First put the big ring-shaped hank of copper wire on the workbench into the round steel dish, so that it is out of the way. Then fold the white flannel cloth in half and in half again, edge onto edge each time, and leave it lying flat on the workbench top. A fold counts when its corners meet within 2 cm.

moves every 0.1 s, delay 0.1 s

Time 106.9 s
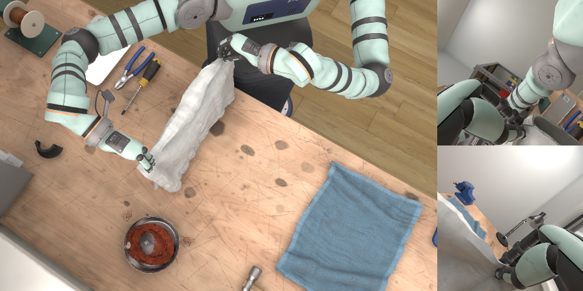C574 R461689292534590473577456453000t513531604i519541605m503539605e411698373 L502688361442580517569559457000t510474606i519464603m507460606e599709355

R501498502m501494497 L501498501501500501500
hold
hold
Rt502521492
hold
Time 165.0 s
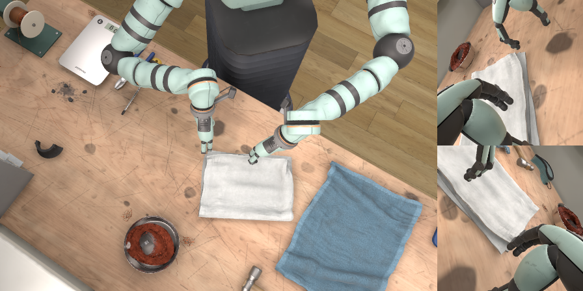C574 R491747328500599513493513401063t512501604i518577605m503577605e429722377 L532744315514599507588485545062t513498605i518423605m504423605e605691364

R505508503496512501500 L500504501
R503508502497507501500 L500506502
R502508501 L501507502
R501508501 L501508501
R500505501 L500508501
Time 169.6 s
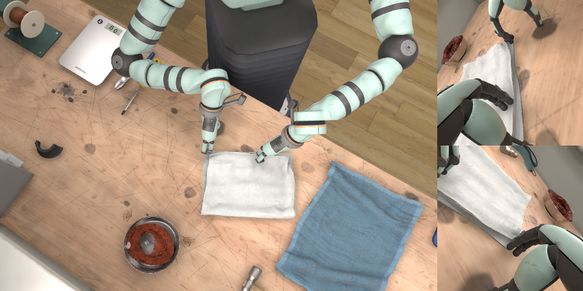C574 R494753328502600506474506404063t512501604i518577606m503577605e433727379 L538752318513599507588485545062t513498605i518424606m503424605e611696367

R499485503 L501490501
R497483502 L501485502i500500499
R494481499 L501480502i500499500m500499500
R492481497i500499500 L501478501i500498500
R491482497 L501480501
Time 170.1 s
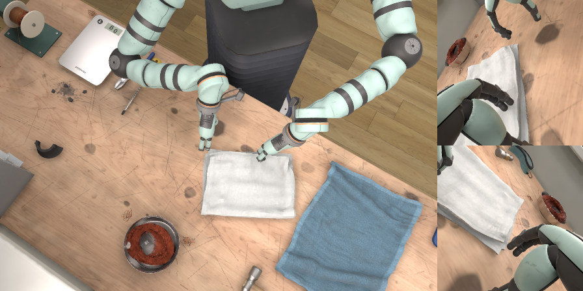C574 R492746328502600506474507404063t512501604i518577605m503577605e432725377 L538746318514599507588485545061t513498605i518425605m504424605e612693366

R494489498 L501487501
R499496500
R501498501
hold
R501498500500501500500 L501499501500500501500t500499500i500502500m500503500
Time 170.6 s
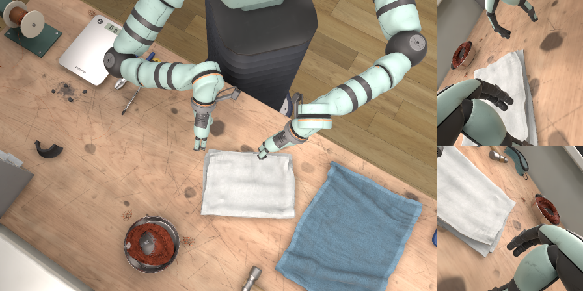C574 R489742327502600507475507404062t512501604i518576605m503577605e430722375 L538741317514599507588485545062t513498605i518424605m503424605e613690366

R500500495497506501500 L503501500498500503500t500493500i500508500m500508500
R499502488495511502500 L505503498497499506500t500489500i500511500m500512500
R499503485494513503500 L507503497497499508500t500490500i500511500m500512500
R499503484494514504500 L508504496496499508500t500490500i500504500m500505500
R498503485494514504500 L507504496496498508500t500497500i500505500m500505500
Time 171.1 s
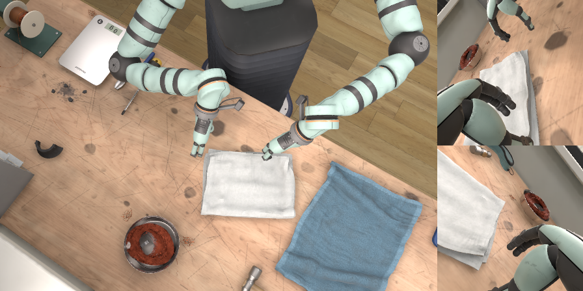C574 R488743321499600500459499409062t512501604i518576605m503577605e433723373 L540743316504600503589495546040t513488605i518435606m504436605e617694368

R498503485493514503500 L506504497496498508500t500497500i500504500
R499505487494513503500 L506506498496499506500t500500499i500501500m500501500
R499507491495510503500 L505508498497499505500t500494499i500504499m500502499
R500508495497505501500 L503510499498500503500t500498500i500501500m500501500
R500509498 L501511501t500496500i500504500m500502500
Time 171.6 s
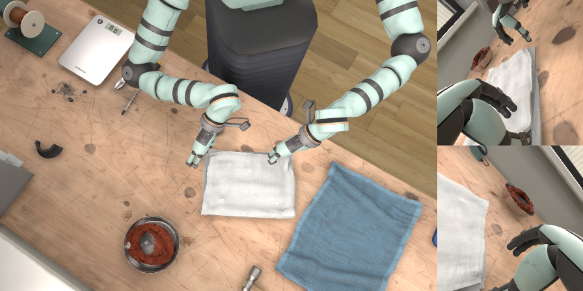C574 R487747313493599491439488421062t512501604i518576605m503577605e441727370 L543747313493600496587508548031t513483604i518439605m504439605e622701372

R500510500 L500510502t500492499i500506499m500503500
R500509501 L500510501t499500500i500499500m500499500
R500507502 L501509501t500502500
R501506502 L501506501
R501504501 L500503501
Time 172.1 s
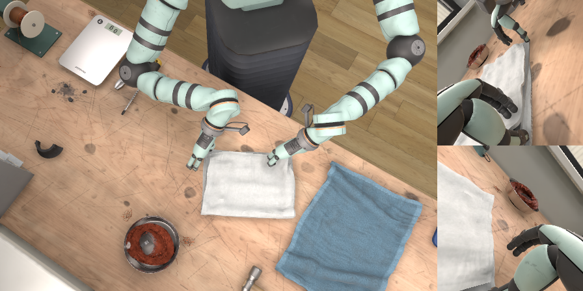C574 R487753313493599490439488422062t512501604i518576605m503577605e440726370 L543753313492600496587509548028t513480604i518440605m504440605e621705374

R500502501 L500501501
R500502500
R499502499t501501500
R498502498
R497502498 L500500501t500501500
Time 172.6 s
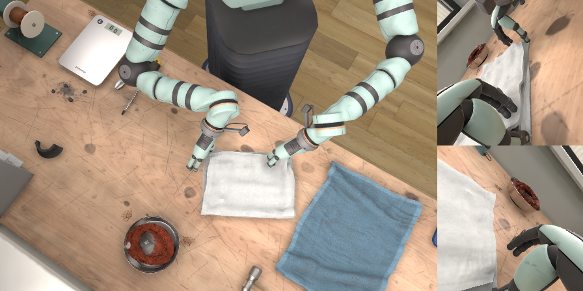C574 R487754312494599491439489421064t512500604i518576605m503577605e439725370 L543754313492600495587509548029t513481604i518440605m504439605e621705374

R496502498 Lt500502501
R496502497t501504501
R496502497
R496502497t501506501
Li501499500
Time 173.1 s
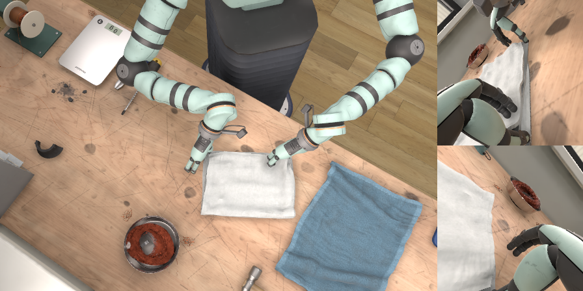C574 R485754311494599491439489421067t513497604i518576605m503577605e438724370 L543754314492600495587509548029t513481605i518440605m504439605e621705374

Rt500509501
Rt500510501
Rt500511501 Lt500503500
hold
Rt500510501 Li500499501
Rt500510501
hold
R498502500 Li499499500
R497502499 Li499500500
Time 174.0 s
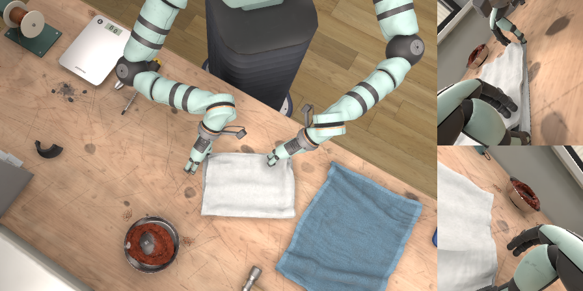C574 R485754310494599491439489421061t513503605i518576605m503577605e438724370 L543754314492600495587509548031t513483605i518439606m504439605e621705374

R496501499t500507500
R497500500
R498498501t499506500
R499495502t499504500 L501498501
R499491503t499502500 L501495502t499500500
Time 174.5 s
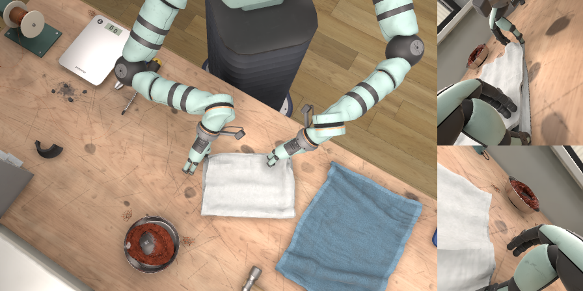C574 R484753310493599491439489421056t513508605i518576605m503577605e437723370 L542754313492600496587509548032t513483605i517439606m504439605e621705374

R500488504t499496500 L500490502i500500499
R500485506t500494499e501499499 L500485503t500499500
R500483509e501501500 L498480505
R500482511e503504502 L497479505e502486495
R500484510t500498500 L496480504t500499500
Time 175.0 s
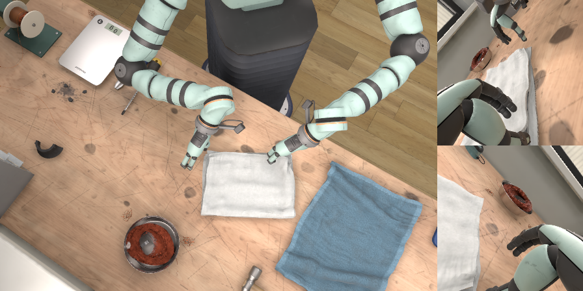C574 R483747313493599490439488421060t513503604i518576605m503577605e437724370 L542747315492600496587509548031t512483605i517439605m504439605e622702373

R500487508 L497483503
R501493505 L499491503
hold
hold
hold
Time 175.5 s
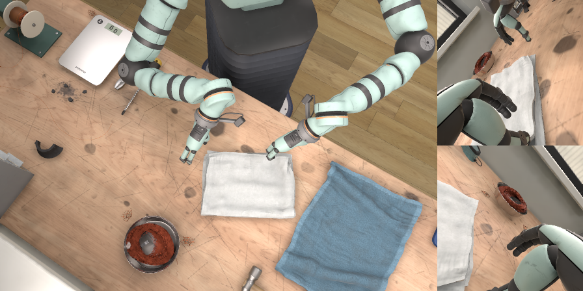C574 R483743315493599490439488422062t513502604i518576605m503577605e439726372 L541742315493600496587509548031t513482605i517439605m504439605e623698372

R503505498 L502505500498502506500
R505511495 L504512500495504511500
R506514495 L506515499494504511500
R506514495 L506514499495504510500
R503512497 L503513499497502506500
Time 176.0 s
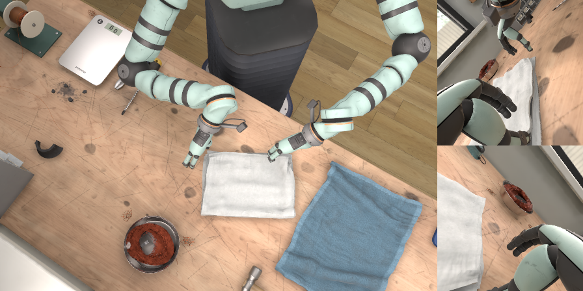C574 R485748313493599491439488422062t513502604i518576605m503577605e439725371 L542747314478597490588524542031t513482605i517439605m504439605e625706376

R501510499 L501512500
R500508500 L500509501499500500500
R500506501 L500506501
R501504501 L501503501
R500502501
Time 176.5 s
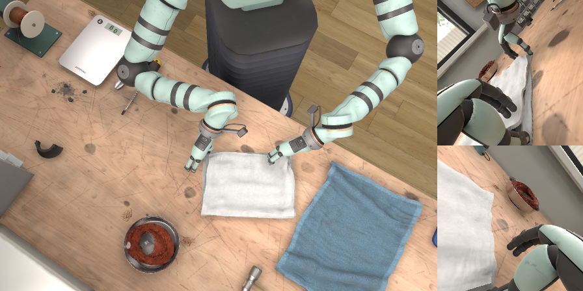C574 R486754312493599490439488422062t513502604i518576605m503577605e438725370 L542753314475596488587528540030t512482605i517439605m504439605e625711379

R499502500e498496497
R498502498
R497502497 Lt501502500
R496501498
R495501498t501502501 Lt501503500
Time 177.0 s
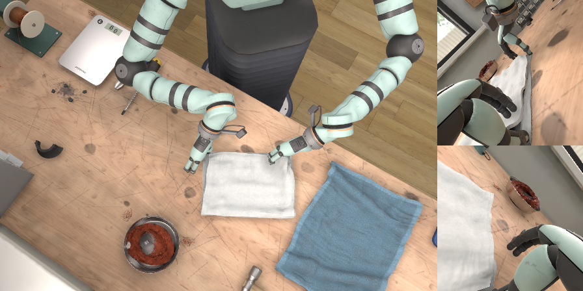C574 R485754311494599491439489421064t512500604i518576605m503577605e437723369 L543753314475596488587528540029t512480604i517439605m504439605e625712379

R496501498t500503501
R496501498t500504501
R496501498t500506501
R497499499t500507501 Lt500504501
R498496500t499508501
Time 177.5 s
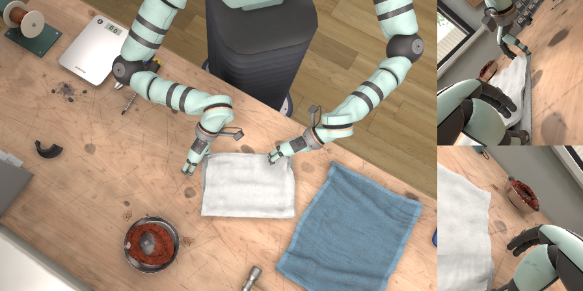C574 R483754309494599491439489421066t513498604i518576605m503577605e436722369 L542753314475596488587528540029t513481604i517439605m504439605e624712379

R499493502t499507500 L500495502
R500488504t499505500 L500490503
R500484507t500499499 L499484504
R499481509t500497500 L498480505t500499500
R499480511t500496500 L498478505
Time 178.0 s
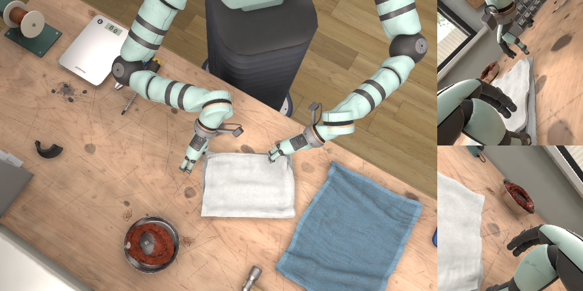C574 R482748311493599490439488422059t513505604i518576605m503577605e436722370 L542749315475596488587528541033t513484605i517439605m504439605e626710379

R499481511e503502500 L497479504t500498499
R500488507 L498486503
Lt500499500
hold
hold
hold
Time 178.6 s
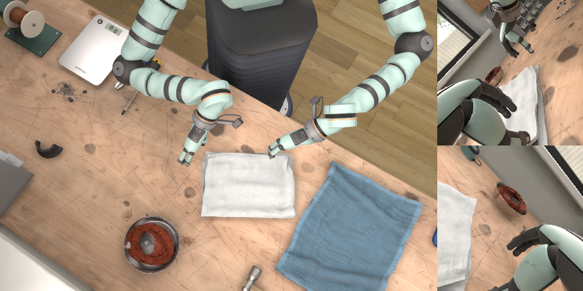C574 R482743314493599490439488421062t512502605i518576605m503577605e436723371 L541742316475596488587528541031t513482605i517439605m504439605e627706377

hold
L500498502
R501498502
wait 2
R494495502t500497500i500503500m500503500 L507495501t500503500i500497501m500497500
R486491502t500492500i500509500m500508500 L515492501t500509500i500492501m500491500
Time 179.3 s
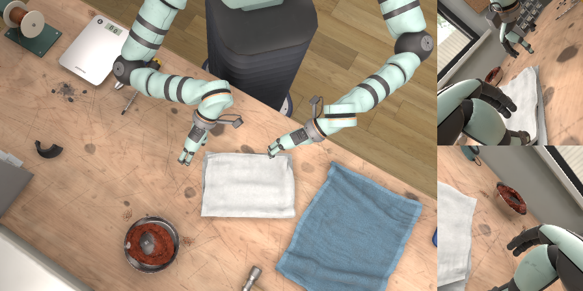C574 R482743314493599490439488422062t512502605i518576605m503577605e436723371 L541742316475596488587528540031t513482605i517439605m504439605e627706377

R477487503t500488498i500512499m500513500 L524488500t500514500i500487500m500486500
R470484504 L531484499t500517500i500484500m500484500
R467482504t501495499 L534483499t500516500i500482500m500483500
R466482504 L535483499t500516498i500485499m500485500
R466482503 L535482499m500490500
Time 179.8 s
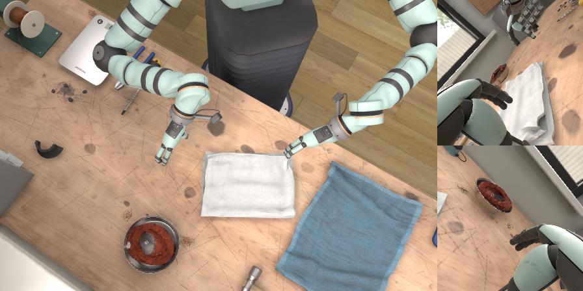C574 R466735315493599490439488421081t513489603i518589604m503590605e424715376 L556735315475596488587528541073t513503605i517417606m503418606e636702381

R466482503 L535482499
R466482503 L535483499
R468483504 L533484499
R475487503 L526487499
R482491502 L518491500
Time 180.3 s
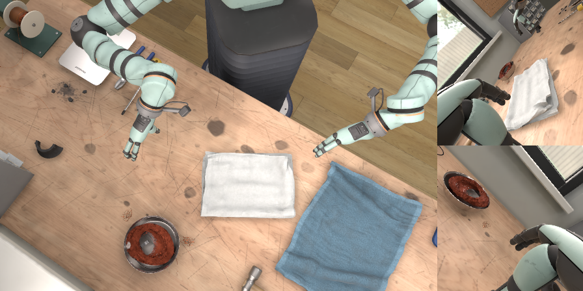C574 R448726316493599490439488421081t513489603i518589604m503590605e412704387 L575726314475596488587528540081t513510603i517412605m503411606e646697387

R491494501 L510495500
R498497501
hold
hold
hold
